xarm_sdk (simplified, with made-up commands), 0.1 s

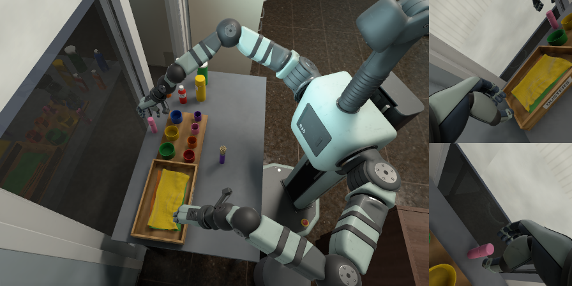R 641 -362 134, 0 0 -100, 95 -31 0, 52, tips 13 7 104, 18 71 105, 3 71 105, -11 72 102. L 593 112 179, 12 -8 -99, -87 47 -14, 24, tips 12 -21 104, 17 -58 105, 3 -58 105, -10 -58 102. Base. Camera 576 306 971, -16 -47 -87, -95 30 1
right.set_servo_cartesian([640.7, -361.7, 134.1, -180.0, 0.2, 71.6])
right.set_gripper_position(543)
right.move_thumb(12.7, 7.1, 104.4)
right.move_index(17.8, 71.2, 105.3)
right.move_middle(3.1, 71.2, 105.0)
right.move_ring(-10.8, 71.9, 102.4)
left.set_servo_cartesian([593.5, 111.6, 179.4, -171.8, -0.6, -118.6])
left.set_gripper_position(257)
left.move_thumb(12.3, -20.8, 104.1)
left.move_index(17.3, -57.7, 105.3)
left.move_middle(3.4, -57.8, 105.2)
left.move_ring(-10.3, -57.9, 102.4)
base.move(0.0, 0.0, 0.0)

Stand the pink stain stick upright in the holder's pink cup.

right.set_servo_cartesian([645.7, -374.9, 128.0, -179.9, 0.2, 71.7])
right.set_gripper_position(546)
right.move_thumb(12.7, 6.9, 104.3)
right.move_index(17.8, 71.4, 105.3)
right.move_ring(-10.8, 71.7, 102.4)
left.set_servo_cartesian([593.4, 111.9, 179.5, -171.8, -0.6, -118.6])
left.set_gripper_position(262)
left.move_thumb(12.8, -20.0, 104.7)
left.move_index(17.3, -58.2, 105.2)
left.move_middle(3.4, -58.5, 105.8)
left.move_ring(-10.3, -57.3, 101.9)
base.move(0.0, -0.1, 0.0)
